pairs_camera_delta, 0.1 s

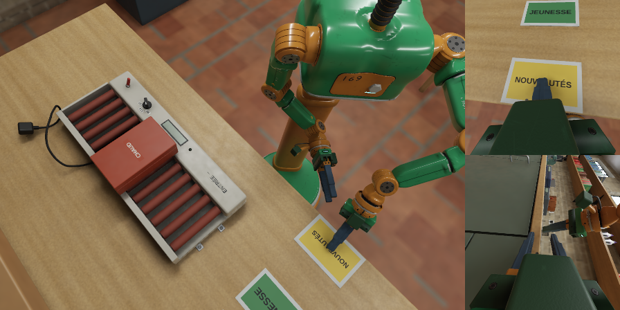R 291 121 953, 9 90 -43, 4 -43 -90, 34. L 273 247 876, -41 80 44, -79 -55 25, 0. Camera 892, 4 -43 -90

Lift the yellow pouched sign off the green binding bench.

R: position x=+1 y=+1 z=+0 rotation rx=+0.2 ry=-0.1 rz=+0.1 | L: position x=+8 y=-1 z=+11 rotation rx=+1.0 ry=+0.7 rz=-0.4 grip=+1
